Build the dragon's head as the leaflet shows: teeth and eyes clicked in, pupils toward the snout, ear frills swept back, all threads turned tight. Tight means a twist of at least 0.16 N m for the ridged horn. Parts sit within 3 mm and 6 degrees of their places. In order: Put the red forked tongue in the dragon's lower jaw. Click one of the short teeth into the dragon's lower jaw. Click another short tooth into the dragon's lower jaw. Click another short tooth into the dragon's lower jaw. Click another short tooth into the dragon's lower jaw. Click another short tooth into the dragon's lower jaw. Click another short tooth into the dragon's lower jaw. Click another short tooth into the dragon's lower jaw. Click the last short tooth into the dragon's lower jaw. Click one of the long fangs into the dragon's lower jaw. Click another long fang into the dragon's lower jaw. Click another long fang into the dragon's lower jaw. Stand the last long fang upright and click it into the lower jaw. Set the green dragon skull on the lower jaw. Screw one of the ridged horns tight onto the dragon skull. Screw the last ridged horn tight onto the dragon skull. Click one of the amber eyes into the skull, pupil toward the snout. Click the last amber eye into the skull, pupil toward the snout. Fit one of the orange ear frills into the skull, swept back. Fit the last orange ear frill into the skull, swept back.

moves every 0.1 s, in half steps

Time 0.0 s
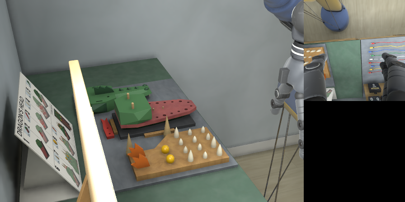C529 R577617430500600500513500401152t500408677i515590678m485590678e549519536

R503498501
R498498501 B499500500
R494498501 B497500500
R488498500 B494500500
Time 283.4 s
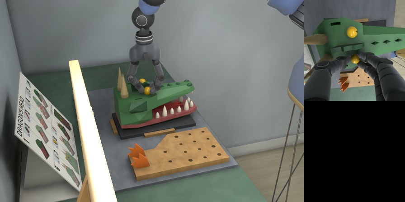C529 R489652553500600500600500510016t500480676i515518678m485519678e539530645

R502506499
R502508499
R502510499
R502512499
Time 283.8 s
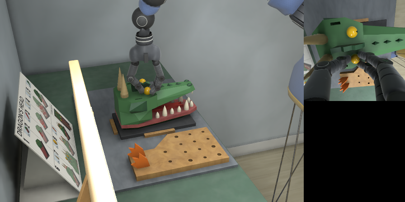C529 R489652553500600500600500510016t500480676i515518678m485519678e538530645

hold
hold
hold
R503492501t500509497i500492498m500493498e503494498
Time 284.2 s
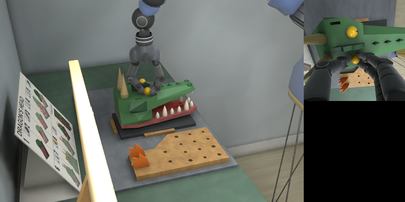C529 R489652553500600500600500510016t500480676i515518678m485519678e538531645

R502476496t500501500i500499500m500499500
R502466485500506500500t500499500i500501500m500501500
R502462464496514500500t500498499i500502499m500502499
R499474436494528501500t500496500i500503500m500504500
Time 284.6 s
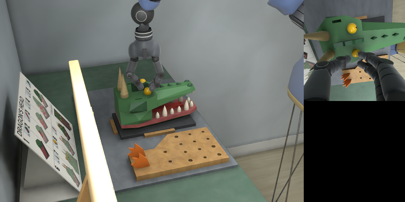C529 R489646548500600498600500503019t500479676i515520678m485520677e540528643

R496492412491542501500t500496500i500505500
R497500397488554503500t500497501e469530460
R496500395484562505500e472532468
R500498400484564508500m500501501e473532470
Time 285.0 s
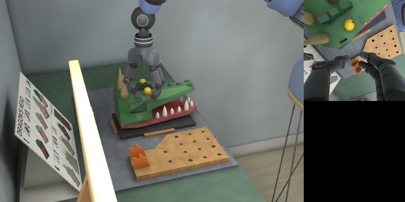C529 R487646527496599490593500463026t500475676i515524678m485523678e534533634

R501498404485564509500t500499500m500501500e475532466
R501500404486564511500m500501500e475530454
R500508402486566511500e476528440
R498520399488566514500e474526422
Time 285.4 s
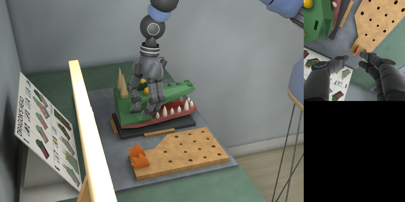C529 R486648507483597485565500424027t500474676i515524678m485524678e529538623

R499532401489564516500e476528405
R501554408492558514500e476538398
R500572423494548513500e477548399
R501590448496532509500e475558424
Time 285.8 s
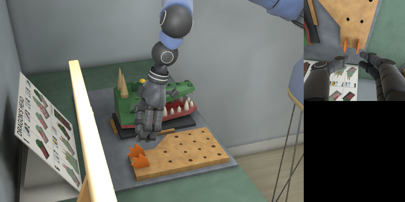C529 R485661489469595490531500405027t500474676i515524678m485524678e524545602

R501596474497516507500e477562453
R502590492
R503574498
R503554501
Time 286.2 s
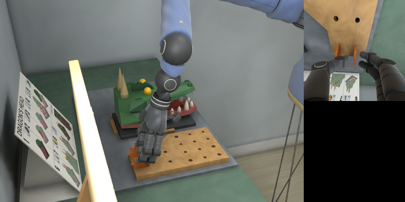C529 R485679487468594491527500404027t500474676i515524678m485524678e520556595

R503538501
R504518500
R503504498
hold
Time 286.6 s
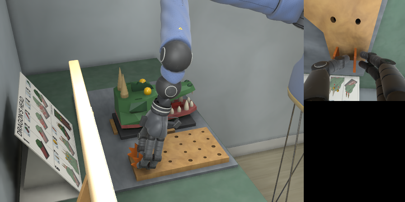C529 R485682487467594490527500404027t500474676i515524678m485524678e519560595

R502498499
Rt500504500i500495500m500496500
R503494498m500495500
Rt500504500i500495500m500495500
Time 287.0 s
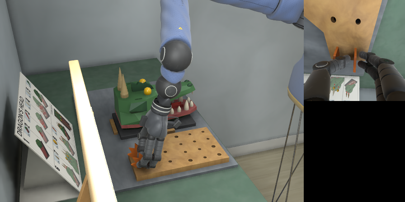C529 R486682487467594490527500404020t500478676i515520678m485521678e519560595

R502494496t500504500i500494500m500495500
Rt500504500i500495500m500495500
R503496498t500504500i500494500m500495500
Rt500504500i500494500m500495500
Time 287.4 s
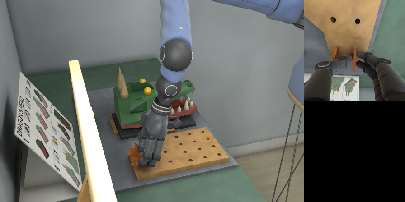C529 R486682487467594490527500404010t500482676i515515678m485515678e519559595

Rt500504500i500494500m500495500
Rt500504500i500494500m500495500
Rt500504500i500498499m500495500
Rt500501500i500498499m500499500
Rt500506497i500493497m500496498
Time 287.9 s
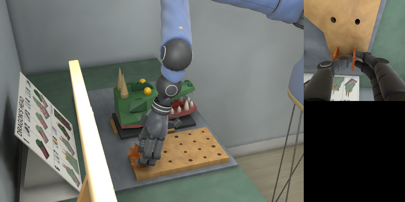C529 R486682487467594490527500404004t500485677i515511679m485511679e519559595

R502498499t500512494i500488495m500491495
R502494499t500517492i500485493m500487494
R502486499
R502476499e505484497
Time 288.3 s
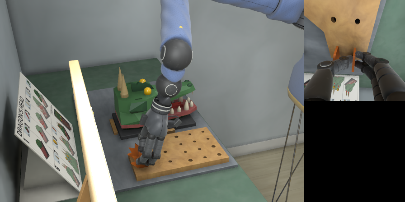C529 R486681487467594490527500404001t500487676i515510678m485510677e519559595

R502466499e506478499
R503450498
R502436499
R501414502
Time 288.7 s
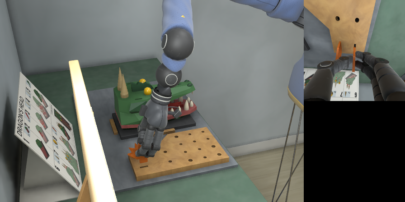C529 R486671487467594490527500404000t500487676i515510678m485510678e521552596

R502398503e523444514
R501394518501500502500
R499402538
R498420562501500502500
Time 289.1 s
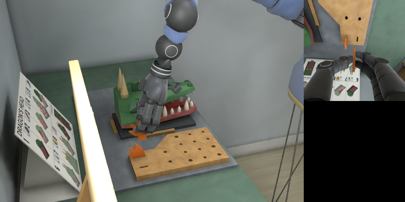C529 R485650491466594490527500404000t500487676i515510678m485510678e526540603

R497438584501500502500e518468585
R496460598500500504500e519478598
R494476604500500504500e518490604
R495490605500500504500e517502606
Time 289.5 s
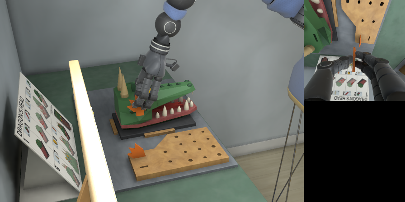C529 R484641511464593490528500404000t500487676i515510678m485510678e531535623

R495496605e517508606
R498498602499500503500e519512603
R497496595e523512596
R499498580501502502500e521512578
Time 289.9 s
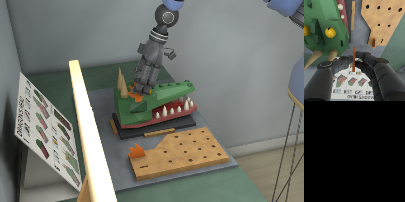C529 R483640534461592489528500404000t500487676i515510678m485510678e536536646

R498500562501502502500e517514560
R499508538
R500514519
R503512505
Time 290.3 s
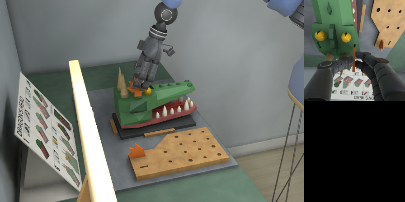C529 R482642543461591489527500404000t500487676i515510678m485510678e538538654

hold
hold
hold
hold
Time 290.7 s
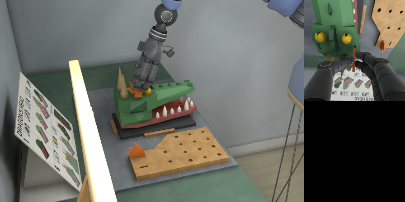C529 R482643544461591489527500404000t500487676i515510678m485510678e538538655

R501500495
R503502493
R503500493
hold
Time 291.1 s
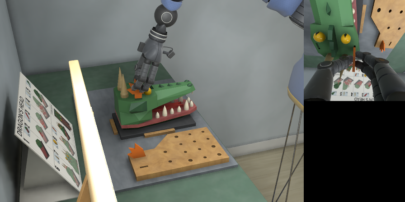C529 R482644543461591489527500404000t500487676i515510678m485510678e537539654

hold
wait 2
R503500498
hold
R503502498
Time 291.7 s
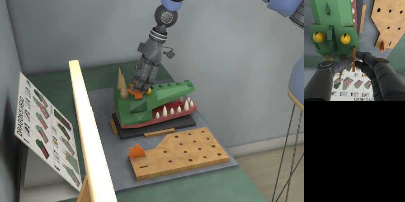C529 R482644543461591489527500404000t500487676i515510678m485510678e537539654

R502502499
R502504499
R503504498
R503502498
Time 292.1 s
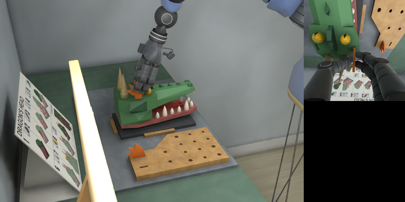C529 R482645543461591489527500404000t500487676i515510678m485510678e537539654

hold
hold
R503496498
R503490498
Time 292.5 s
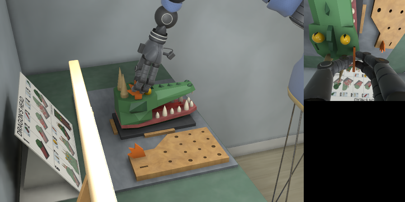C529 R482645543461591489527500404000t500487676i515510678m485510678e537539654

hold
hold
hold
R501496497
hold
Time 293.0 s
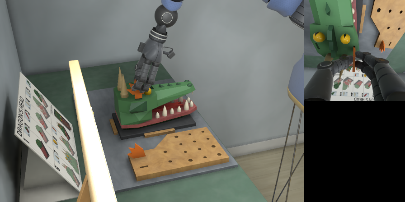C529 R482644543461591489527500404000t500487676i515510678m485510678e537539654

R502498496
R503502498
R503504498
hold
